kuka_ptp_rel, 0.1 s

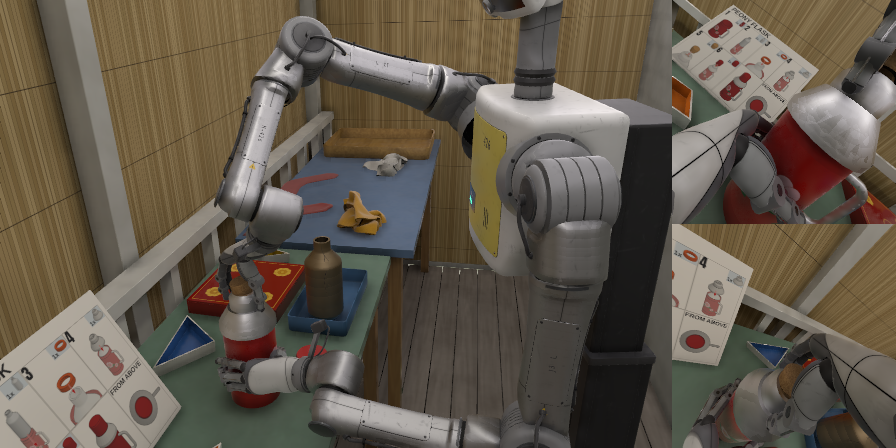R joints 115 17 -118 89 -92 71 -47, 579 9 229, -1 -3 -100, 76 -65 1, 68, tips 12 9 134, 26 93 135, 6 93 135, -11 43 71. L joints -1 9 -17 97 -150 19 -123, 580 9 91, 43 -85 -31, -89 -45 1, 102, tips 9 11 132, 25 -112 135, 7 -103 136, -10 -104 132. Torso joints 780. Base. Camera 366 926 773, 3 -92 -39, -100 -1 -4

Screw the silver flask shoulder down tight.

R: PTP_REL {A1 0.41, A2 2.23, A3 -0.31, A4 3.77, A5 -6.19, A6 -5.29, A7 -5.01}
L: GRIP(87.1)
